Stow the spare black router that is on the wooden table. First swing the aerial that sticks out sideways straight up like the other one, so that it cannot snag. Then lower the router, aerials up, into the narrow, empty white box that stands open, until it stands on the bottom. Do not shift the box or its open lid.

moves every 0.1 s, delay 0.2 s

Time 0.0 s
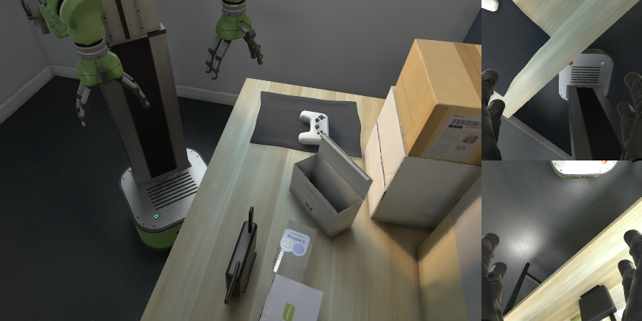C548 R425633409500600500587500549126t518426647i518574647m482574647r482426647e380598465 L499633458500600500413500451126t518574647i518426647m482426647r482574647e463596521

hold
R499500494500502500500 L500500493500504499500
R497500483500504500500 L501501482500509497500
R496500470500507500500e506499493 L502502469499516495500e513514478
R494500461500510500500 L502503457499523493500e515516470
R491499456500511500500e509496485 L500502450499526492500e513511466
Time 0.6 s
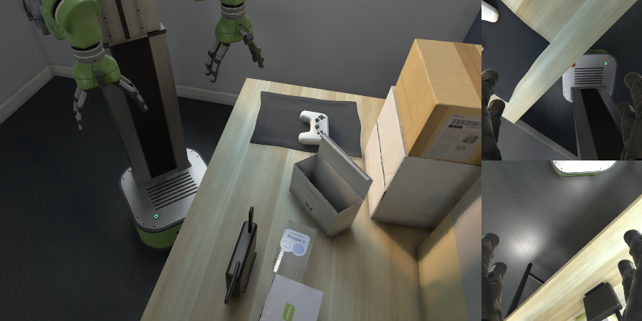C548 R424633403500600500590500544126t518426647i518574647m482574647r482426647e383597462 L499633451504600499407504463126t518574647i518426647m482426647r482574647e466599515

R487498456499512500500 L498500449499527491500e510507466
R481499459499513500500 L496498451499527491500e506504468
R476499463499512500500e503501486 L494497454499527490500e503501470
R470498467499512500500 L491495455499528490500
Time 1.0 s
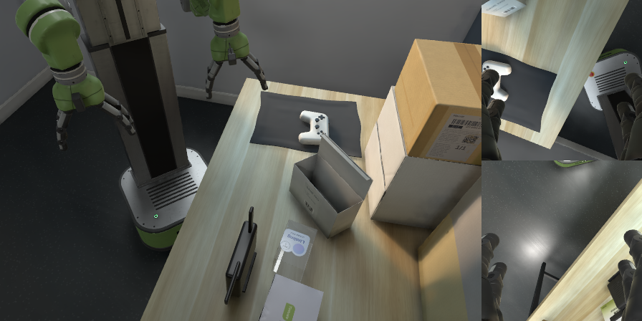C548 R418633384500600501596500527126t518426647i518574647m482574647r482426647e388595450 L499634429516599496401516501126t518574647i518426647m482426647r482574647e471602500

R465498472499513500500 L490495457499527489500
R463499476499514500500 L489495458500527489500
R462499480499513501500 L488495459500527489500
R468500485499510501500 L487495460500527488500
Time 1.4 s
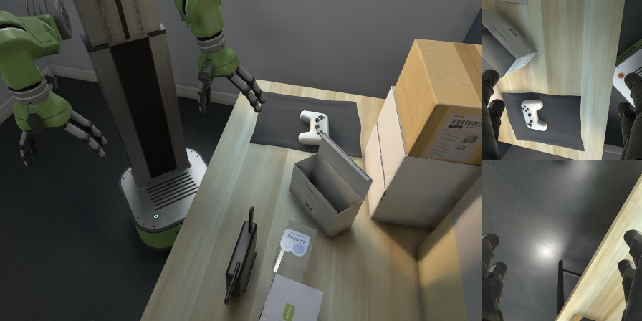C548 R402633370501600501600499505126t518426647i518574647m482574647r482426647e386594442 L495632407529595487416531545126t518574647i518426647m482426647r482574647e470603487

R477499491499507500500 L487494461500527488500
R487499497500504500500 L487494462500526488500
L486494463500526487500
R500499501 L486494464500526486500
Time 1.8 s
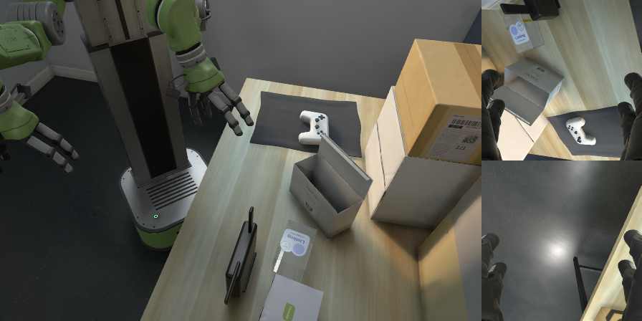C548 R393633366501600500600499497126t518426647i518574647m482574647r482426647e384594439 L490630391537590477442542570126t518574647i518426647m482426647r482574647e467605476

L486493465500526486500
L486493465500526486500
L485494465500526486500
L485494466500525485500
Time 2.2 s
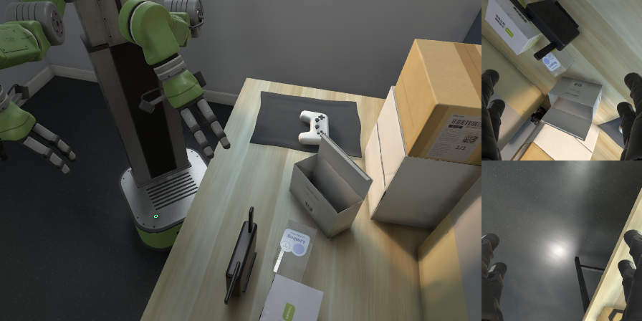C548 R393633366501600500600499496126t518426647i518574647m482574647r482426647e384594439 L484627374543582463482548586126t518574647i518426647m482426647r482574647e463605468

L485494466499525485500
L485493466499525484500
L485493467500525484500
L484493467500524483500
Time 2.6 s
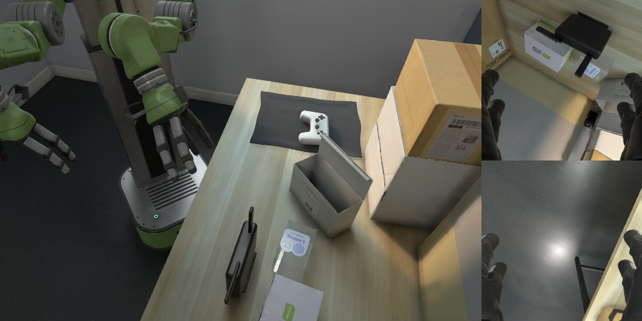C548 R393633366501600500600499496126t518426647i518574647m482574647r482426647e384594439 L477625358544573448525546585126t518574647i518426647m482426647r482574647e460604463

L484494467499524483500
L484494468499524483500
L485493469498523483500
L485493470498523482500
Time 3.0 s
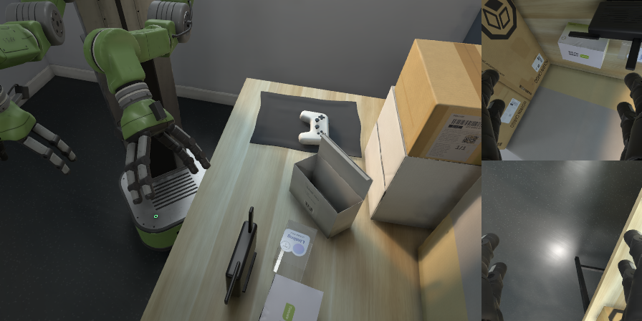C548 R393633366501600500600499496126t518426647i518574647m482574647r482426647e384594439 L469622342540563433563534570126t518574647i518426647m482426647r482574647e457602458

L485494470498523481500
L485494471498522482500
L486494473498521483500
L490495479498517486500
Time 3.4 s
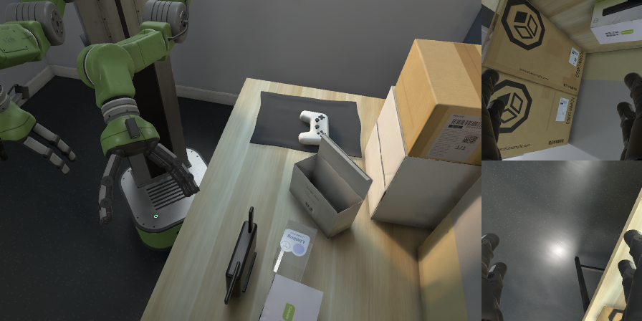C548 R393633366501600500600499496126t518426647i518574647m482574647r482426647e384594439 L461619326530551419591511541126t518574647i518426647m482426647r482574647e456599453

L494496487498512490500
L497498494498507495500
L500499499499503498500
hold
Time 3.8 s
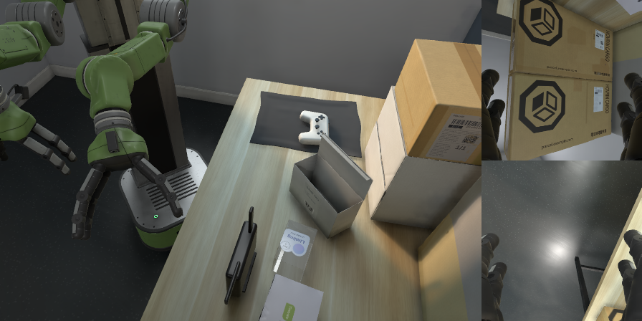C548 R393633366501600500600499496126t518426647i518574647m482574647r482426647e384594439 L457618321523546414596500527126t518574647i518426647m482426647r482574647e456597450

hold
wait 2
R500499502 L500499502
R501498503 L500498503
hold
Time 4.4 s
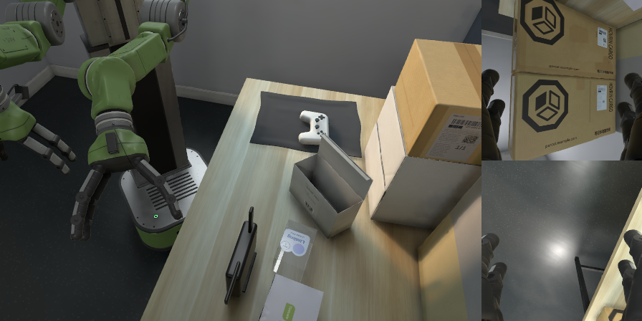C548 R393633366501600500600499496126t518426647i518574647m482574647r482426647e384594439 L458617320523546414597500526126t518574647i518426647m482426647r482574647e456597450

L501499503
hold
hold
hold
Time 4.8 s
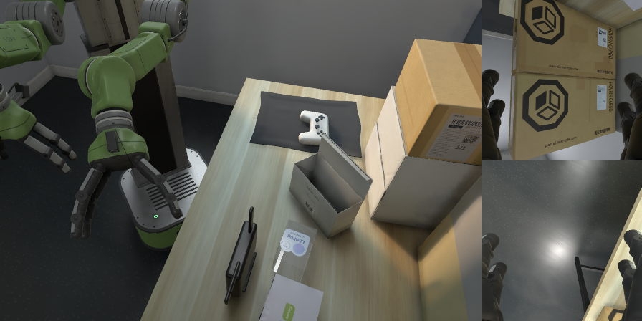C548 R393633366501600500600499496126t518426647i518574647m482574647r482426647e384594439 L458617321523546414597500526126t518574647i518426647m482426647r482574647e456597451

R500502502e501512496 L500502501
R500506502e500516497 L500506502e501504500
R500510501e500507498 L500510502e500507500
R500513501e500514499 L501512501e501511500
R500520502e501526498 L501521502e500520499
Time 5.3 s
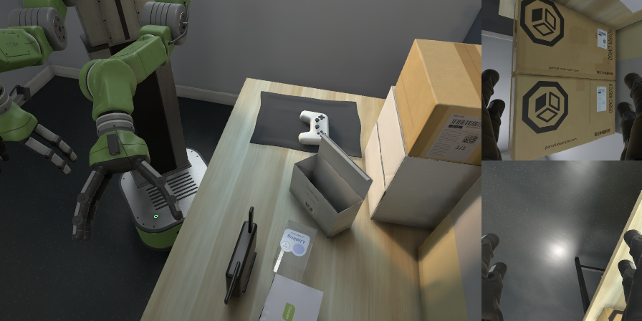C548 R393635366501600500600499497126t518426647i518574647m482574647r482426647e384597439 L458619321523546414597500526126t518574647i518426647m482426647r482574647e456599451

R501522501e501527498 L501522502e500524499
R501525501e501526499 L500525501e500526499
R500529501e500529500 L500529501e500525499
R500527502e500528499 L500526502e500523500
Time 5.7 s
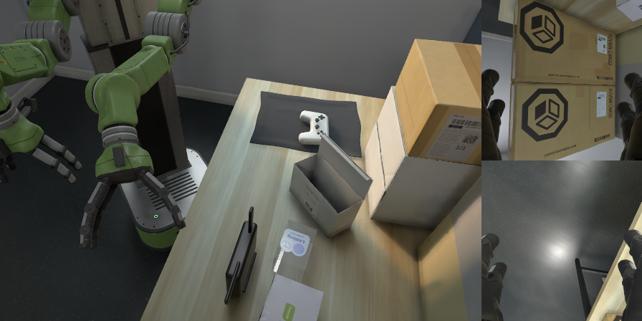C548 R393644366501600500600499496126t518426647i518574647m482574647r482426647e384609438 L458629321523546414597500526126t518574647i518426647m482426647r482574647e456610451

R500524502e500525499 L500523502e500522500
R501522502e500523499 L500521502e500522499
R501521502e501522499 L501521502e500522499
R501521501e500522499 L501521501e500522499
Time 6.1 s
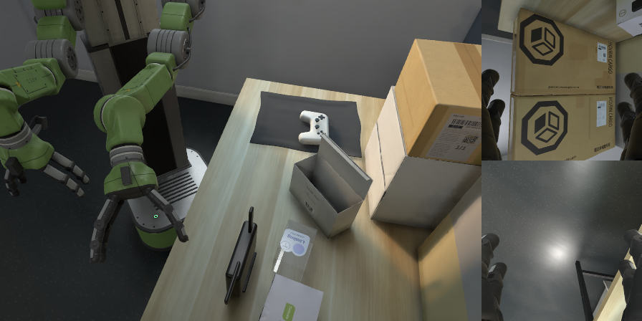C548 R393657366501600500600499496126t518426647i518574647m482574647r482426647e384620439 L458642321523546414597500526126t518574647i518426647m482426647r482574647e456620451

R500522501e500523499 L501522501e500522499
R500522501e500523499 L500521501e500521499
R500521502e500523499 L500521502e500521499
R500521502e500523499 L500521502e500521499
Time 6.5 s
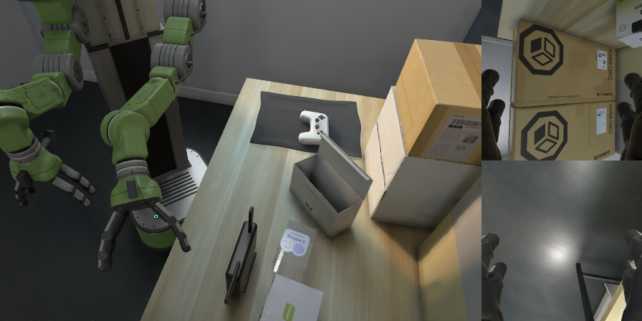C548 R393667366501600500600499496126t518426647i518574647m482574647r482426647e384630438 L458652321523546414597500526126t518574647i518426647m482426647r482574647e456630451

R500520501e500521499 L501520502e500521499
R501519501e500520499 L501519501e500520499
R501520501e501521499 L500520501e500520499
R500520502e500522499 L500520501e500520499
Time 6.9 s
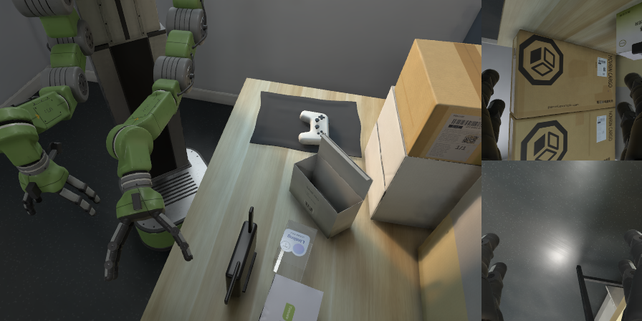C548 R393675366501600500600499496126t518426647i518574647m482574647r482426647e384639438 L458660321523546414597500526126t518574647i518426647m482426647r482574647e456639451

R500521502e500522499 L500521502e500521500
R500520501e500521499 L501519502e500520500
R500519501e500521499 L500519502e500520499
R500519501e500521499 L500520501e500520499
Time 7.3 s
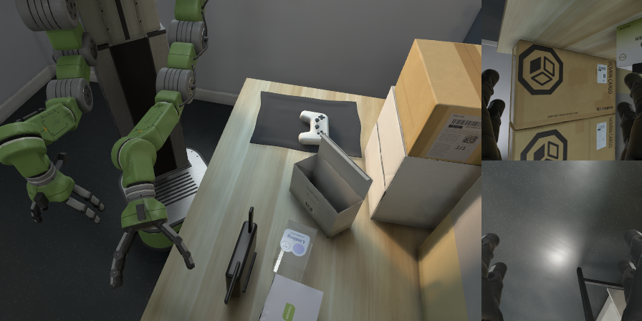C548 R393685366501600500600499496126t518426647i518574647m482574647r482426647e384648439 L458669321523546414597500526126t518574647i518426647m482426647r482574647e456649451

R501520501e500521499 L500520501e500520499
R501520501e501521499 L501519501e500520499
R500518501e500520499 L501517501e500520499
R500514502e500517499 L500514502e500519499
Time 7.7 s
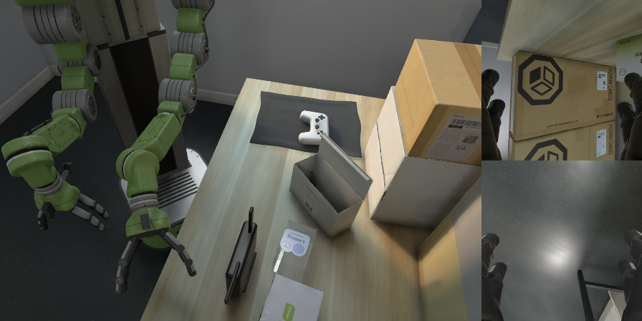C548 R393695366501600500600499496126t518426647i518574647m482574647r482426647e384657438 L458679321523546414597500526126t518574647i518426647m482426647r482574647e456658451

R500510502e500512499 L500510502e500514499
R500506501e500507499 L500506501e500507499
L501501501
hold
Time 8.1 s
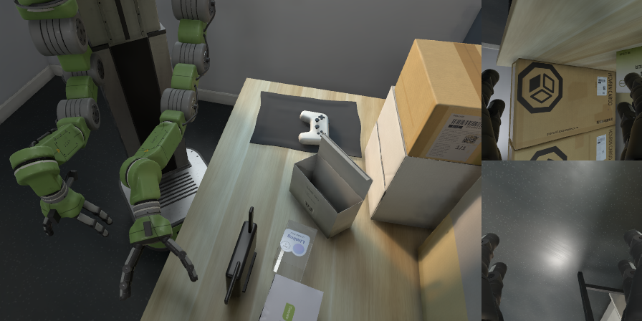C548 R393700366501600500600499496126t518426647i518574647m482574647r482426647e384663438 L458684321523546414597500526126t518574647i518426647m482426647r482574647e456664451

hold
hold
L508504496
L516508489
L522510485
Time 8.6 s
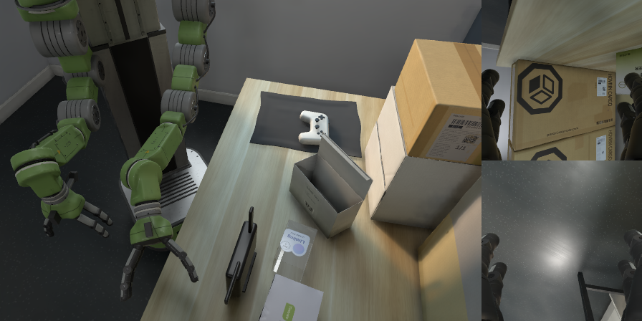C548 R393700366501600500600499496126t518426647i518574647m482574647r482426647e384663438 L458684321523546414597500526126t518574647i518426647m482426647r482574647e457663450

L526510483
L526509483
L523506485
R500499502 L518499489
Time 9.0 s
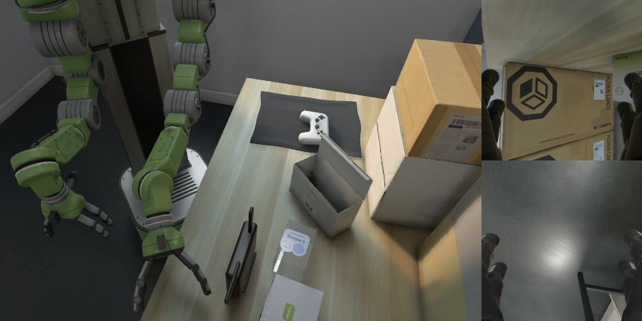C548 R393700366501600500600499496126t518426647i518574647m482574647r482426647e384663438 L468689313523546414597500526126t518574647i518426647m482426647r482574647e461657443

L511492493
L506486496
L502483499500499500500
L501480499500496500500
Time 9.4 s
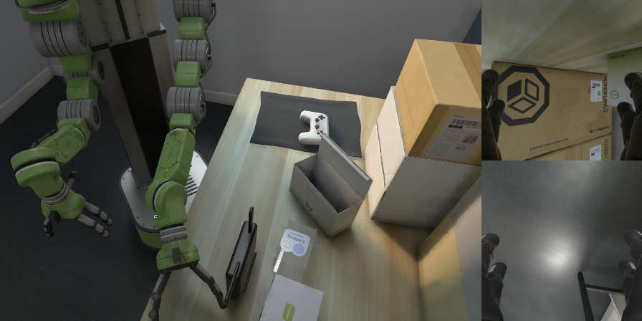C548 R393700366501600500600499496126t518426647i518574647m482574647r482426647e384663438 L474687308523546414597500526126t518574647i518426647m482426647r482574647e463651439

L500478498500493500500
L502477499500491500500
L504477501500489500500
L505477506501487501500
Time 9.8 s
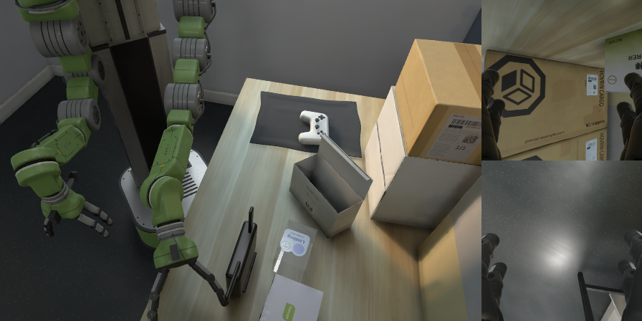C548 R393700366501600500600499496126t518426647i518574647m482574647r482426647e384663438 L475680307529546416595500533126t518574647i518426647m482426647r482574647e461646436

L507478510502487501500
L509482513502487501500
L509485515502488500500
L507490515501491500500
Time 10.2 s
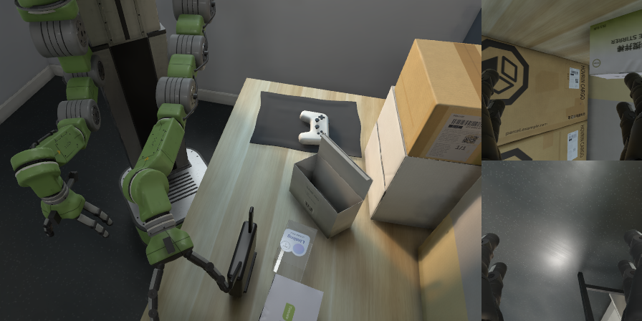C548 R393700366501600500600499496126t518426647i518574647m482574647r482426647e384663438 L478671309543547423587500549126t518574647i518426647m482426647r482573647e458639434

L506493513501494501500r500502499
L506496512501496501500
L503495511
L494491509
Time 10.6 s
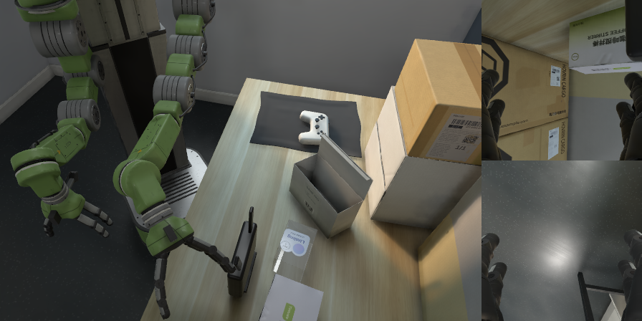C548 R393700366501600500600499496126t518426647i518574647m482574647r482426647e384663438 L481667314551549430581500559126t518574647i518426647m482426647r482573647e458641435

L485486509500499500500
L489482515500493500500
L500481522501487500500r500499500
L512482525501483500500
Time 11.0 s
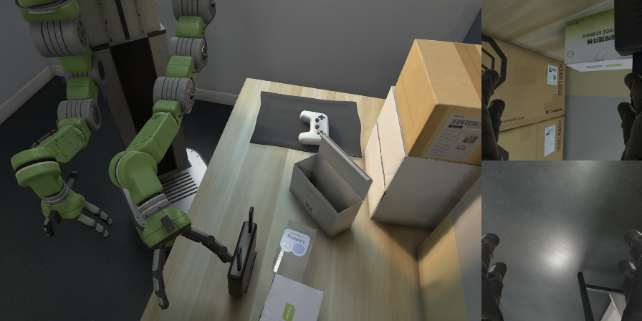C548 R393700366501600500600499496126t518426647i518574647m482574647r482426647e384663438 L477662319555550432578500563126t518574647i518426647m482426647r482575646e455642437

L518485527500481501500
L521486527500480501500
L522487528501480500500
L522486527501480500500
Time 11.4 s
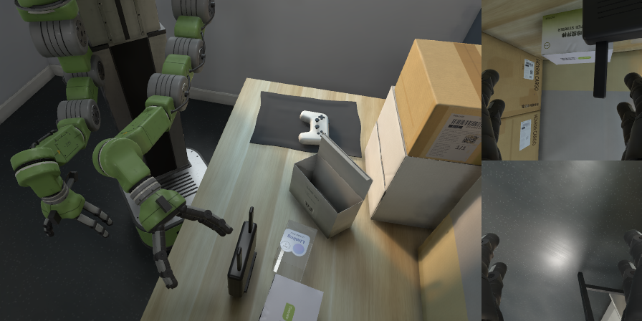C548 R393700366501600500600499496126t518426647i518574647m482574647r482426647e384663438 L484656330570551449559501581126t518574647i518426647m482426647r482574646e454639437

L523487526501481500500
L526494519501485500500
L528503511500489501500
L526508503500494501500
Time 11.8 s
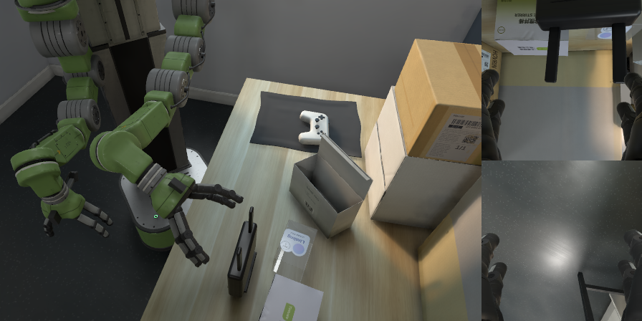C548 R393700366501600500600499496126t518426647i518574647m482574647r482426647e384663438 L493651340579551467538500592126t518574647i518426647m482426647r482574646e455634435

L521510498500498500500
L517509497
L512507498500500500500
L507503500
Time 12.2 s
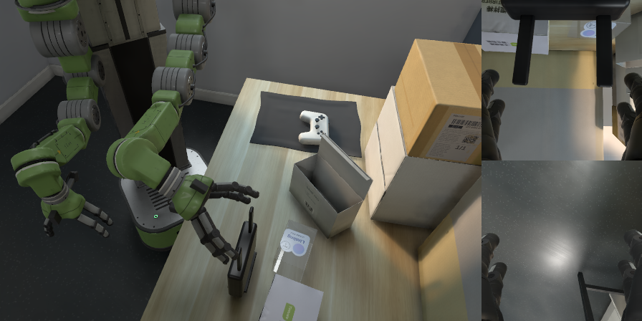C548 R393700366501600500600499496126t518426647i518574647m482574647r482426647e384663438 L503655340582551473531500595126t518574647i518426647m482426647r482574646e460633433

hold
hold
hold
L501499502500498500500t500497500i500503500m500503500r500496500
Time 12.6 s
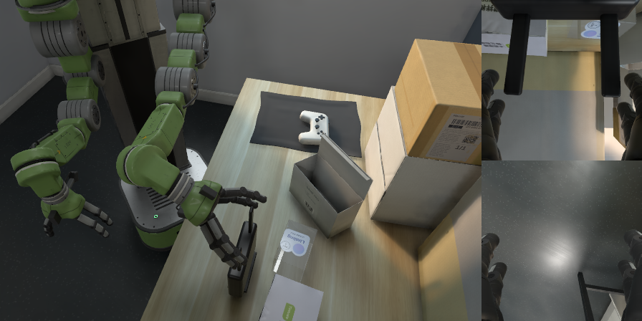C548 R393700366501600500600499496126t518426647i518574647m482574647r482426647e384663438 L506656339582551473531500595126t518574647i518426647m482426647r482574646e460632433

L502499502500496500500t500492500i500509500m500508500r500491500
Lt500488500i500512500m500512500r500487500
Lt500489500i500511500m500511500r500488500
Lt500495500i500498500m500505500r500495500
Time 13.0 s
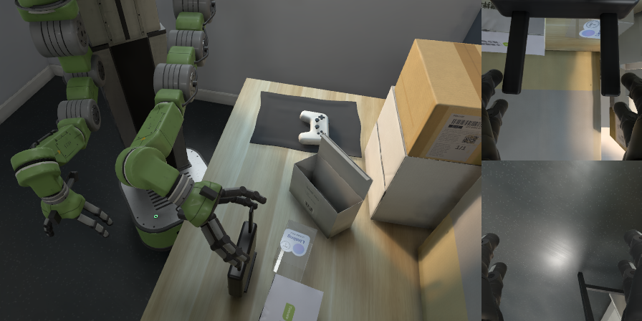C548 R393700366501600500600499496126t518426647i518574647m482574647r482426647e384663438 L506656339583551476528500596117t518567647i518434647m482434647r482565647e460628431

Lt500505500m500504500r500497500
Lt500498502i500511502m500507501r500491501
Lt500486503i500530502m500524501r500475501
Lt500472502i500545498m500539498r500460497
Lt500469501i500545497m500537496r500463495
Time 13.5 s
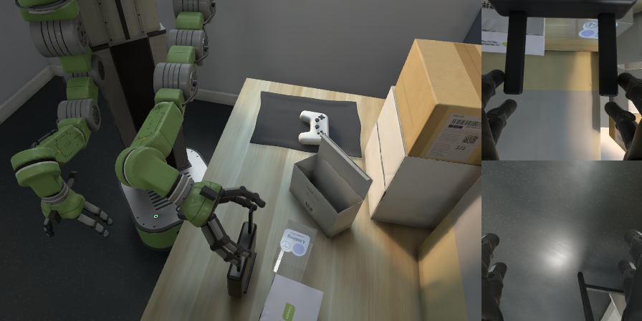C548 R393700366501600500600499496126t518426647i518574647m482574647r482426647e384663438 L506656339582551476528500596113t518566647i518436647m482443647r482555647e460628431

Lt500470500i500545496m500525495r500475494
Lt500476501i500534499m500500499r500501500
Lt500482501i500528500m500485503r500515504
Lt500486501i500523500m500478503r500521504
